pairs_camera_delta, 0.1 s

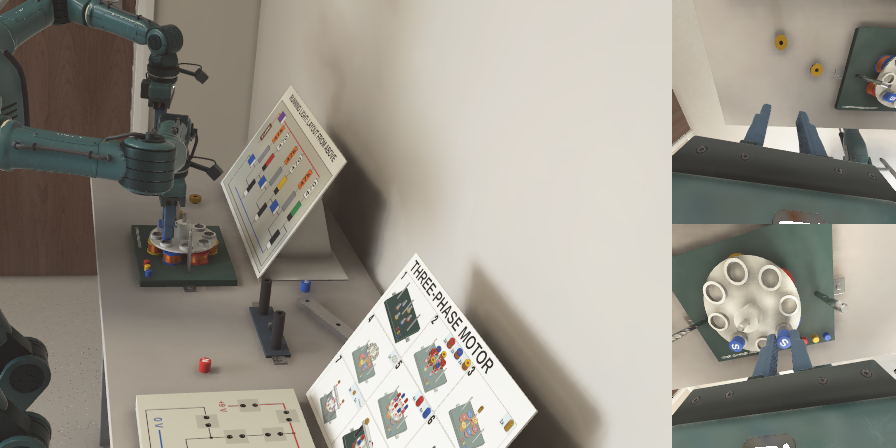R -334 10 1875, -13 90 41, 25 43 -87, 18. L -394 -207 2109, -13 90 41, 6 42 -91, 37. Base. Camera 896, 13 -90 -41

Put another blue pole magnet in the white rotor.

R: position x=+0 y=+1 z=+0 grip=-18 | L: position x=+0 y=+0 z=+0 | base forward=+0 left=+0 turn_left=+0.0
